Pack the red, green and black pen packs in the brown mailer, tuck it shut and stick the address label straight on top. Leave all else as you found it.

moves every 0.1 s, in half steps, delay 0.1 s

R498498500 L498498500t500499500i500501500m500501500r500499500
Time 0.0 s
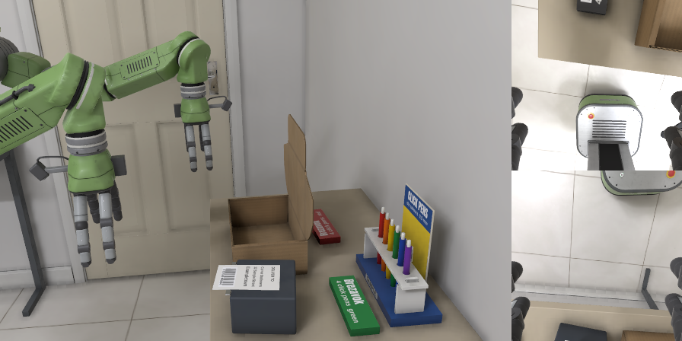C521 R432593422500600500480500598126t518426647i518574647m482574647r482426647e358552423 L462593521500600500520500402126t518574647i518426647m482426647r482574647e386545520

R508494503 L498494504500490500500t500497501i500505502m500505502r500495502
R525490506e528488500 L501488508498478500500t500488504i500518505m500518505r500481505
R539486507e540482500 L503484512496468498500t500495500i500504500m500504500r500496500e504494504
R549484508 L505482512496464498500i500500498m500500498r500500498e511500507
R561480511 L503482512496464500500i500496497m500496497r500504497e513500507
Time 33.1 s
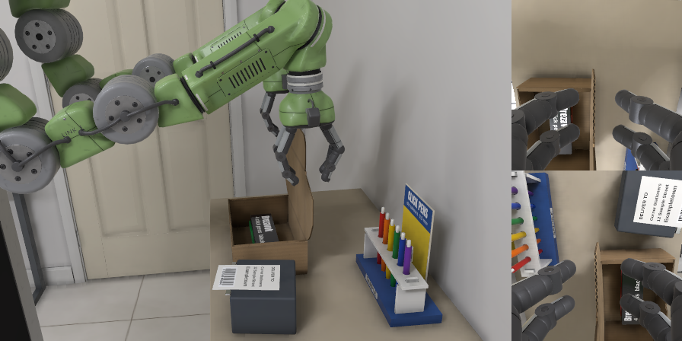C521 R522576443505600501400505493038t518475647i518529647m482529647r482471647e447541429 L516576517505600500599495509031t518524647i518476646m482476646r482523647e441541517

Rt500505498i500493498m500492498r500507498
R498498500t500499500i500498500m500498500r500502500
Rt500499501
R498500500t500499501i500500501m500500501r500500501 L498500498t500498500i500502500m500502500r500499500
R495510505498498502500t500503499i500497499m500496499r500503499 L497510495500502502500t500495499i500505499m500505499r500495499
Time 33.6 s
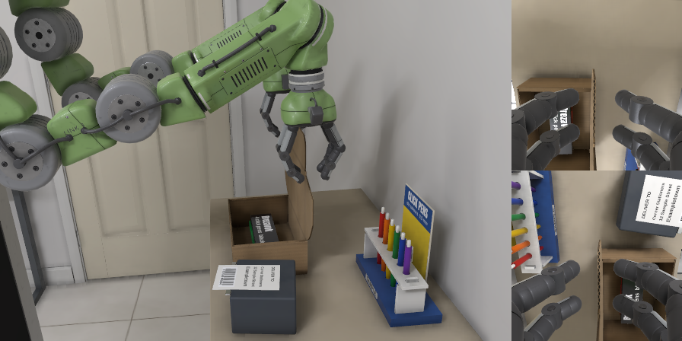C521 R522576444505600501401505491030t518477646i518523646m482523646r482477646e448540430 L516576517505600500599495509031t518524647i518476646m482476646r482523647e440540517

R494522509t500508498i500490497m500489497r500510497 L496522491501504504500t500498500i500501500m500502500r500498500
R494532509498498502500t500501500i500498500m500498500r500502500 L496534493t500497499i500503499m500504499r500496499
R495540507501498504500t500504499i500493498m500494498r500507498 L497538495498502502500t500498501i500501501m500501501r500499501
R496536503500500502500t500499501i500502502m500501502r500498502e504518499 L497534495t500495500i500503500m500504500r500496500
R498526500t500503501i500498501m500498501r500502501e502514500 L498526498i500503501
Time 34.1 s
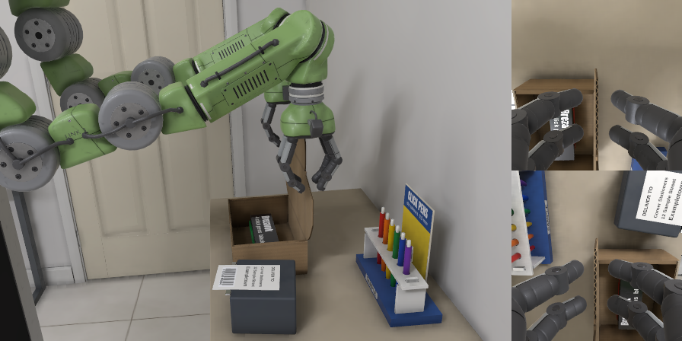C521 R522583446502600500401502489021t518481646i518518645m482517645r482482645e448544431 L516583515502600500600498507023t518519646i518480646m482480646r482520646e440544516

R496512499i500498501m500499501r500501501e502510500 L498514498t500497500i500504500m500505500r500495500
R496502499t500502499m500497499e504504499 Li500504500
Rt500508497i500487496m500487496r500513496e506498499 Lt500495498i500506498m500506498r500494498
Rt500504500i500497500m500496500r500504500 L496498501t500498500i500501500m500501500r500498500
Ri500497501m500498501r500503501 Lt500496500i500504500m500504500r500496500
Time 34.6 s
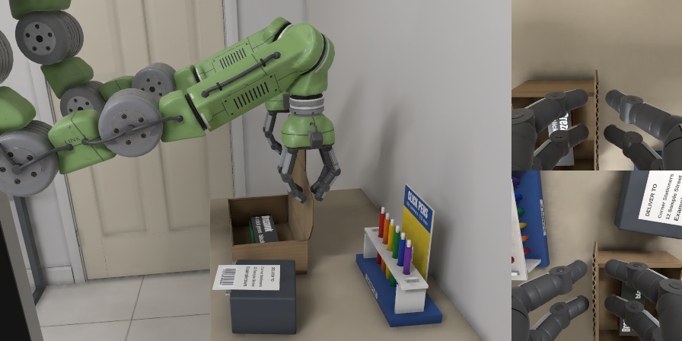C521 R522587446502600500401502489012t518486645i518513646m482513645r482486646e448546431 L516587515502600500600498507013t518514646i518485646m482486646r482514646e440547516

Rt500501502i500500502m500500502r500501502 Lt500497501m500502501
Rt500503501i500497501m500498501r500503501 Lt500496501m500504501r500496501
Rt500505500i500496500m500496500r500504500 Lt500495500i500504500m500504500r500496500
Rt500505500i500495500m500496500r500505500 Lt500495500i500504501m500505500r500495500
R496498501500502500500t500502499i500497499m500498499r500503499 L498498498500498500500t500496500m500505500r500495500
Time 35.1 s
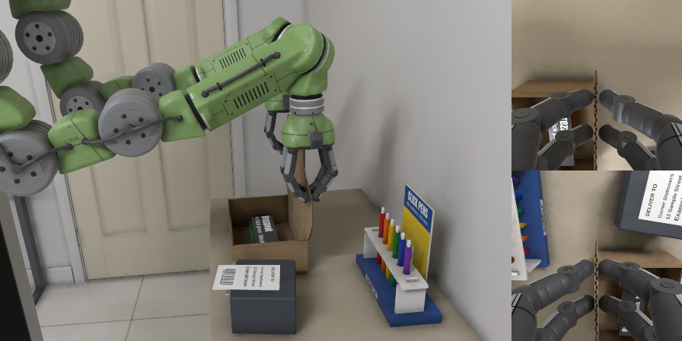C521 R522587446502600500401502489002t518491647i518509647m482508646r482491647e447546431 L516587515502600500600498507003t518508647i518489646m482490647r482510647e440547517

R496498501500512502500t500508496i500488494m500489494r500512494 L496498499500488502500t500498499i500501499m500502499r500498499
R494500499500524502500t500514492i500480488m500480489r500521488 L494500499500476502500t500492496i500510495m500511495r500490495
R492498500500532502500t500517491i500477487m500476487r500523487 L491500498500468502500t500486492i500519490m500520489r500482490
R488498502500536502500 L489498498500464502500t500483490i500523487m500525486r500478487
R486498503500538502500i500479488 L487498496498462502500i500522488r500479488
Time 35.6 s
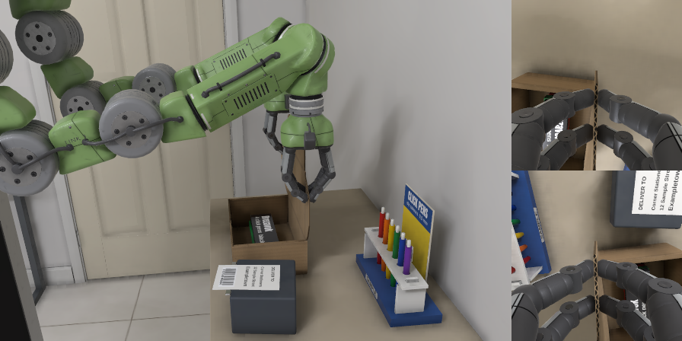C521 R521587446501600500400501505000t518493646i518506646m482507646r482494646e448547431 L515587515501600500597499523000t518506647i518492646m482492647r482506646e440547516

R486498503500538500500 L487498495498462500500
R487498505500538500500 L487498495500462500500r500480489
R487498505500538500500 L488498492500462500500
R487498505500538500500 L488498492500462500500
R487498507500538502500 L488498492500462500500
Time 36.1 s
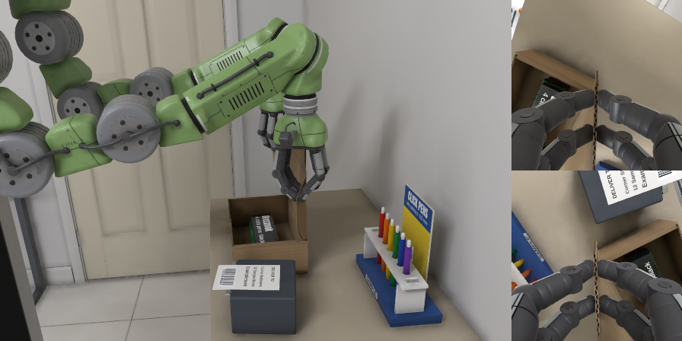C521 R518587447501600500408501540000t518493646i518506645m482507646r482494646e446549431 L512587514500600500583500556000t518506646i518492645m482492646r482505645e439550516

R487498507500538502500 L490498492500462500500
R489498508500538500500 L490498490500462500500
R489498508500538500500 L490498490500462500500
R489498508500538500500 L492498489500462500500
R489498508502536500500 L492498489500462500500
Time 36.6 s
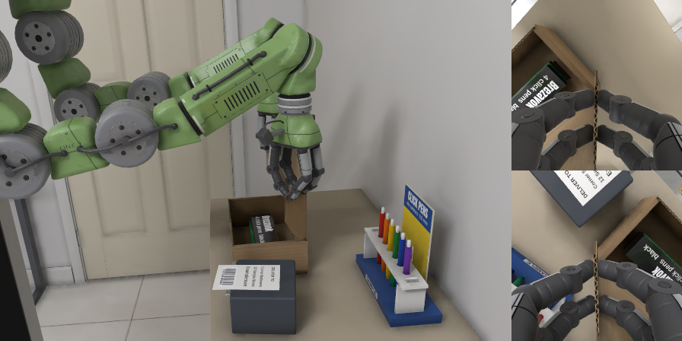C521 R515587448500600500429500570000t518493646i518506645m482507646r482494646e445551432 L510587512500600500558499582000t518506646i518492645m482492646r482506645e437552515

R490498510502538498500 L492498489500462498500
R488498511502538498500 L489498488500462498500
R486500511502536498500 L487498488499462496500
R484500509503536493500 L485500489498464492500
R480502510502536489500 L483502487498466488500
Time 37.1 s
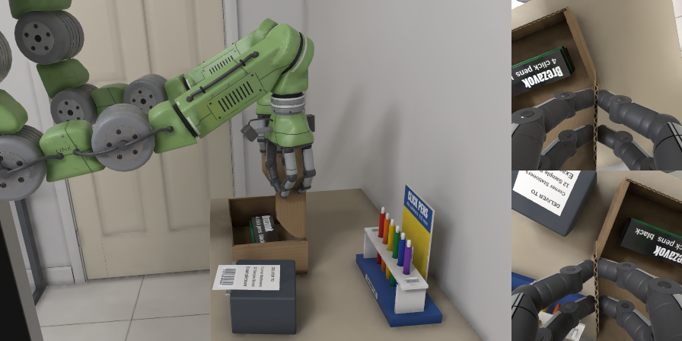C521 R513587451502600500458501591000t518493646i518506645m482506646r482493646e443553432 L508587509502600501525499597000t518505646i518492645m482493646r482506646e435553514

R477504509503534485500 L479504488499466484500
R473508507506530480500 L475508489498468482500
R469512506507526476500 L471512487497472476500
R466514505507522472500 L469514490498478472500
R464520501506516468500 L465518491500486467500
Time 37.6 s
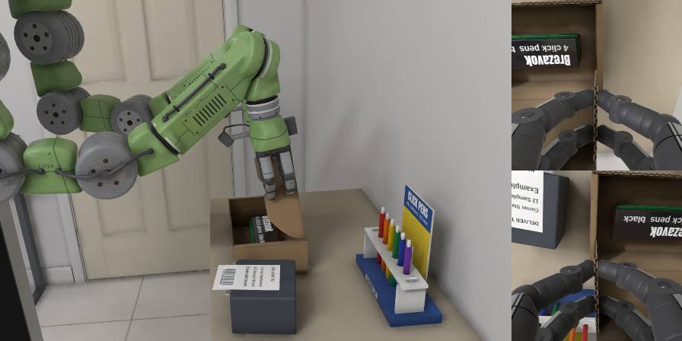C521 R508588453516599502485501599000t518493646i518506645m482506646r482493646e433567432 L504588506515599501496499600000t518505646i518492645m482493646r482506646e426567512

R463524499505508464500 L462524493501492465500
R463528499505502462500 L462528495503496463500
R465530497503500463500 L465530497503500463500
R467534496503500463500 L467532496505502462500
R469536496503498463500 L469534496505502462500
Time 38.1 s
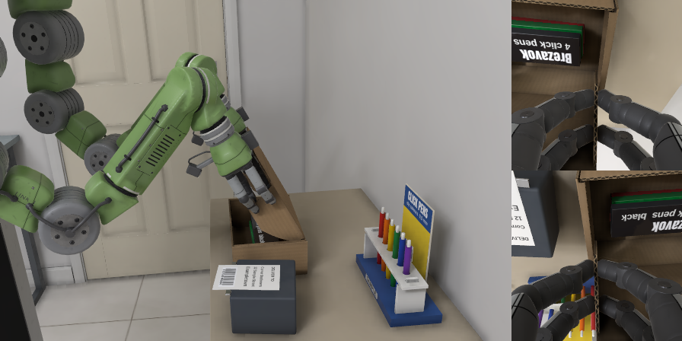C521 R499595453550587504495498600000t518493646i518506645m482507646r482493646e413590428 L495595504549587505486502599000t518505646i518492645m482493646r482506646e406590513

R473536497503498463500 L473536497505502462500
R475538497502498461500e439520471 L475538497505502462500e347452543
R477542496500498461500 L477540498505500462500
R479544496502498457500 L479544498504502456500
R481538498503498463500 L481538498505504462500
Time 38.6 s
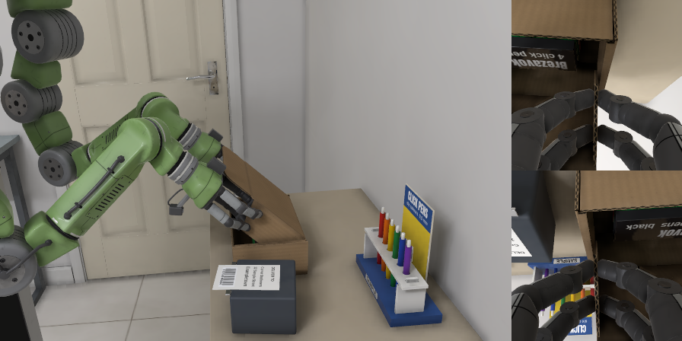C521 R493604452576565506493498600000t518493646i518506645m482507646r482494646e386601416 L489604504575565508488501599000t518505646i518492645m482492646r482506646e374592521

R485532499500498471500 L485532499505502473500
R492520500501498484500 L493520497503500483500
L498508498501500494500
hold
hold
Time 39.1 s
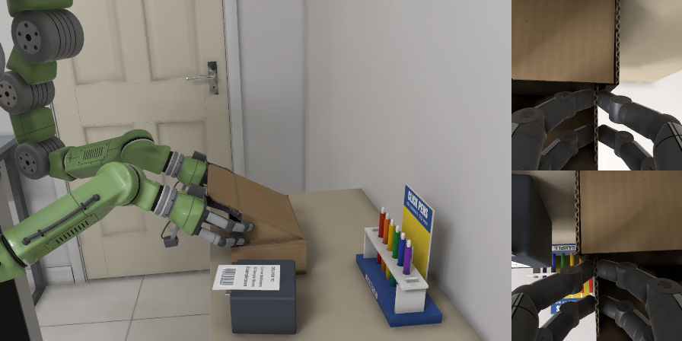C521 R490609452588546508492498600000t518493646i518506645m482506646r482493646e372598406 L486610503588547508490502599000t518505646i518492645m482493646r482507646e360592527

Rt500508496i500489495m500488494r500512494 Lt500492496i500511495m500512494r500489495
Rt501500500i500499500m500499500r500501500 Lt501500500i500501500m500501500r500499500
R502504500t500499500i500501500m500501500r500499500 Lt500501500i500499500m500499500r500501500
Rt500498500i500501500m500502500r500499500 L500504502t500502500i500499500m500498500r500501500
Rt500498500i500502500m500502500r500499500 Lt500502500i500498500r500501500
Rt500497500i500502500m500502500r500498500 Lt500503500i500498500m500497500r500502500
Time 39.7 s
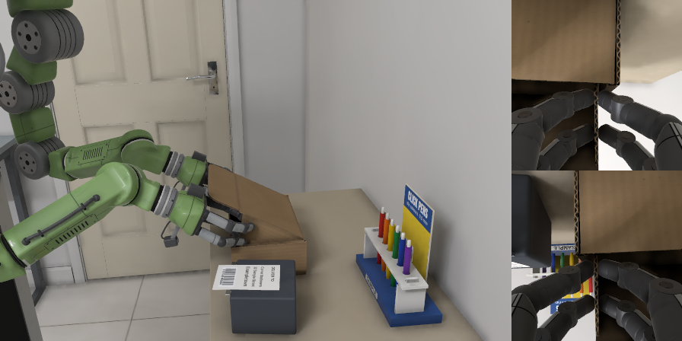C521 R490610452588546508492498600001t518491646i518508646m482508646r482491647e372598406 L486610503588546508490502599001t518507646i518490646m482491646r482509647e360592527

Rt501490500i500509500m500509500r500491499 Lt501510500i500491500m500492500r500509499
Rt501486500i500511500m500511500r500488499 Lt501516500i500489500m500489500r500511499
Rt501486500m500510500r500491500 Lt501516500i500492500r500509500
Rt500492500 Lt501512500m500494500
Rt500500501i500503501 Lt500501501i500498501
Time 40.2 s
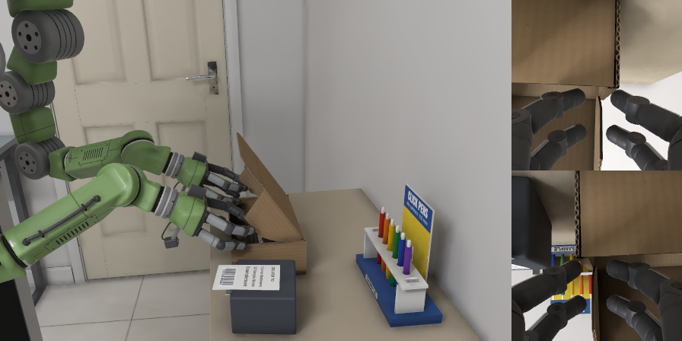C521 R490610452588547508492498600024t519478646i518518646m482518646r482481646e372598406 L486610503588547508490502599025t518522646i518481646m482482646r482519646e360592527

Rt500504500 Lt500496501
Rt500504500 Lr500501500
Rt500502500
hold
hold
R491494498499500506500 L492494500499500506500
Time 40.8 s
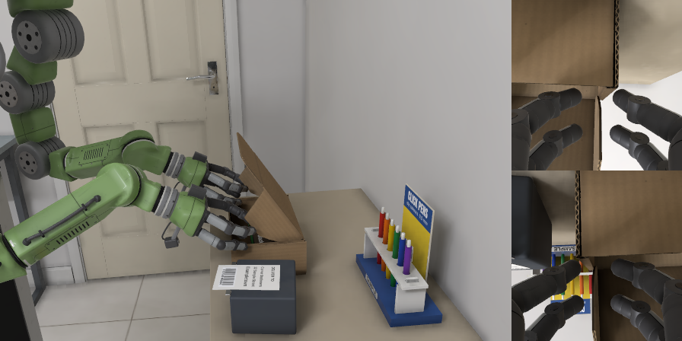C521 R491610452588547508492498600026t519479646i518521647m482521646r482480646e372598406 L486610504588547508490502599027t519521647i518479647m482479646r482521646e360592527

R477486496497500517500 L475484499500500518500
R465478497495500525500 L463476497500502529500
R456474496494498532500e525500515 L455472497499502535500
R457470500489494529500 L460468514495502536500t500502500i500498500m500497500r500503500
R467466509481490516500 L478462543490504531500
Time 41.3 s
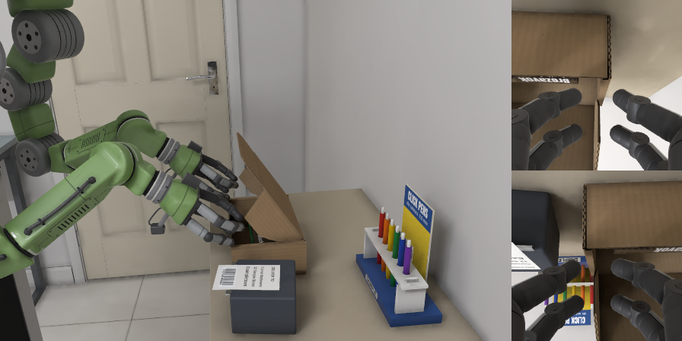C521 R483606451579561507491500600026t519479646i518521647m482521646r482480646e375599408 L479606503578563507490500600027t519521647i518479647m482479646r482521646e362589527

R478466515475484505500 L507464566487506527500t500505500i500495500m500495500r500505500
R487466517471482498500 L534472577485506525500m500496500r500504500
R491468518470480494500 L559484572483506526500t500504500i500495500m500496500r500504500
R491468518472480491500 L580496562485506525500t500505500i500495500m500495500r500505500
R491468518472480491500 L591506547486506523500i500495500m500495500r500505500
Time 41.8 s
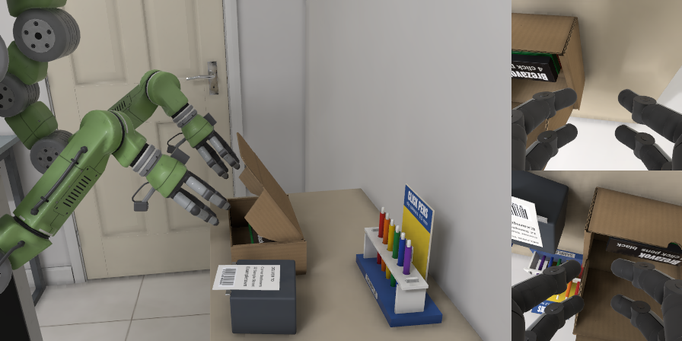C521 R477597454575566503477522595026t519479646i518521647m482521646r482480646e383599410 L482599519559581494494512599037t519527647i518474647m482474646r482526646e379586517

R489470518470480492500 L594512532486504521500t500506500i500494500m500494500r500506500
R489470516472480491500 L593518518486504521500t500504500i500496500
R489468515472480491500 L595524506488504523500t500506500i500494500m500494500r500506500
R489468516472480491500 L592532492488504523500t500504500m500496500r500504500
R489468518472480491500 L587540477486504523500t500506500i500493500m500493500r500507500
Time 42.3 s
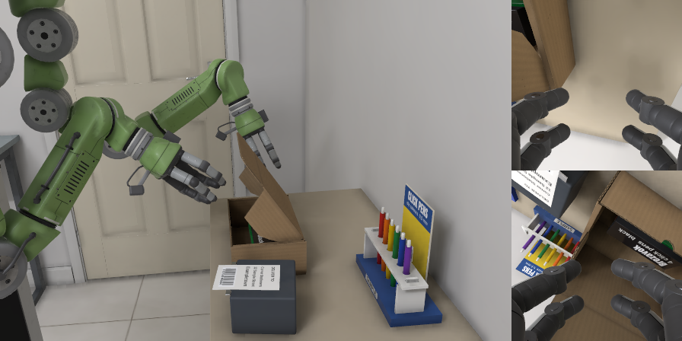C521 R475589459580560501463549579026t519479646i518521647m482521646r482480646e387599412 L508603527539590479495525597051t519534647i518467647m482467646r482533646e415578525

R494470522472480491500 L578546460486504523500t500503500i500496500m500496500r500504500
R499468527472480491500 L562552445488504521500t500506500i500493500m500493500r500507500
R504468532472480491500t500499500i500501499m500501500r500498500 L540556435489504518500t500504500i500496500m500496500r500504500
R510470539472480491500 L517558429491504518500t500507500i500493500m500493500r500507500
R514468542472480491500t500498500i500502500m500502500r500498500 L502552436493502514500t500504500i500496500m500496500r500504500e527508480
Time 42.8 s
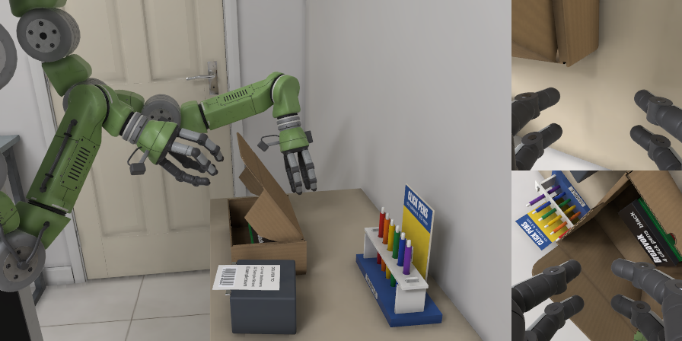C521 R475580466585553501455571554026t519479646i518521647m482521646r482479646e392599418 L527616516517592466493536593067t519542647i518458647m482459647r482541647e440567526

R515468546472478491500e518506531 L494540450496502509500t500505500i500495500m500495500r500505500e513526483
R517468546472480491500t500498500i500502500m500502500r500498500 L494524471e506522489
R517466546472480491500 L495508487498500500500e501508496
R515468546472478491500i500502500m500502500r500498500
R517468546474478491500t500499500 L498500498500500500500
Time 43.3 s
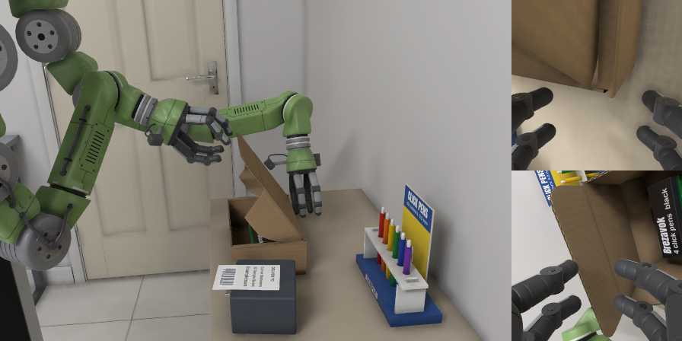C521 R480571479588547503453585523031t519476647i518523646m482523646r482477647e398597430 L527625505509592462492539592079t519548647i518453647m482453647r482547647e444570523

R516472540476482491500t500499500
R513476532480484492500 L498498498
R506484521487488495500
R502492508
Re490472482
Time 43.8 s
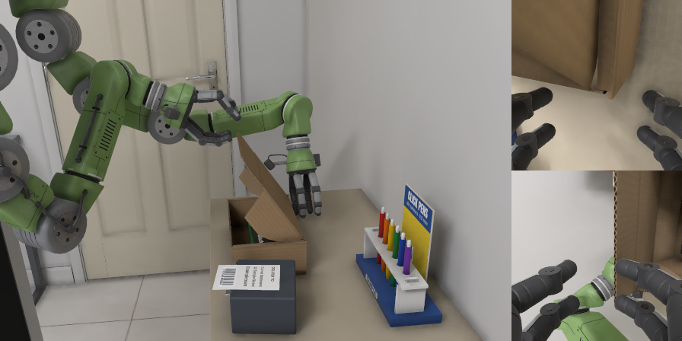C521 R484565489590542508458591497033t519475647i518524646m482525646r482475647e403594438 L527625505509592462492539592079t519548647i518453647m482453647r482547647e444570523

R498498498500500500500
hold
R498500498
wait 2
R497500496 L500498498
hold
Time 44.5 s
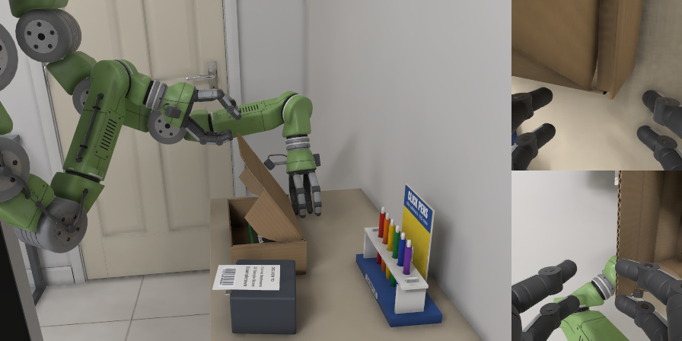C521 R484564489590542508458591496033t519475647i518524646m482525646r482475647e403594438 L527625505509592462492539592079t519548647i518453647m482453647r482547647e444570523

hold
R498498498 L498498498
hold
R498500498 L496498499
R502514500 L487498496
R504528499 L477498496
R510534498 L481498498
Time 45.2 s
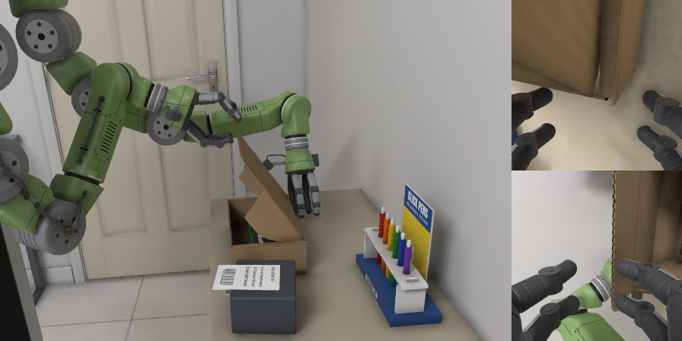C521 R485567489590542508458591496033t519475647i518524646m482525646r482475647e402595437 L525625504509592462492539592079t519548647i518453647m482453647r482547647e444571522

R514534499t500503500i500497500m500498500r500503500
R516530501t500505500i500495500m500495500r500505500
R515526501t500505500
R506514501t500505500i500495500m500495500r500505500
Rt500505500i500495500m500495500r500505500 L498498498
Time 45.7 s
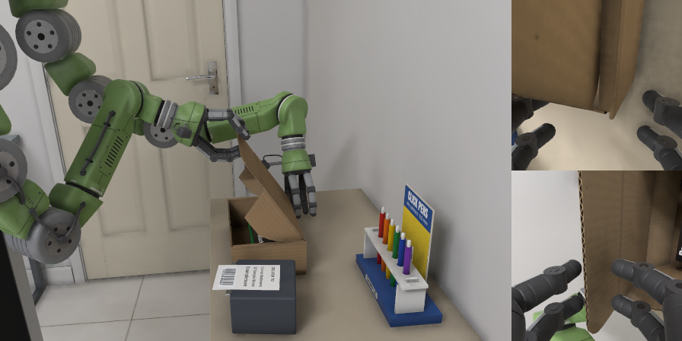C521 R489575489590542508458591496024t519480647i518520646m482521646r482480647e401597433 L524625504509592462492539592079t519548647i518453647m482453647r482547647e442572522

R498498498t500502499i500497499m500497499r500503499
R498498498t500507497i500489496m500489496r500511496
Rt500504500i500496500m500496500r500504500
Rt500502501
Rt500501502i500500502m500500502r500495502
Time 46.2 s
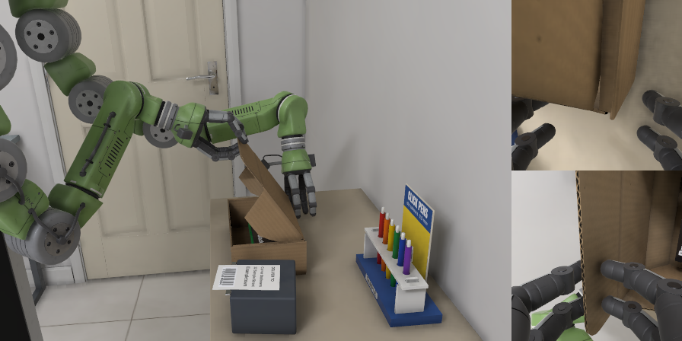C521 R489575489590542508458591496008t519487645i518511644m482512644r482488645e401597433 L524625504509592462492539592079t519548647i518453647m482453647r482547647e442572522

Rt500503501i500497501m500497501
Rt500504500i500496500m500496500
Rt500505500i500495500m500495500
Rt500501500i500495500m500495500
Ri500500499m500498500
Rt500509496i500489495m500490495r500512496
